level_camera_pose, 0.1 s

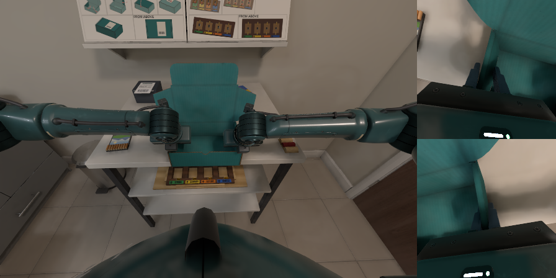R 102 405 390, 0 84 55, 100 -2 3, 9. L -116 383 382, -9 82 57, 99 6 8, 29. Base. Head -1 44. Camera 431, 0 70 72, 100 0 0
R525601347500584555600498503009 L471596346491582557599506508029 B500500500 E500500

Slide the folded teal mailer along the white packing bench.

R525602347499583555600498504000 L468598345482581556598513513000
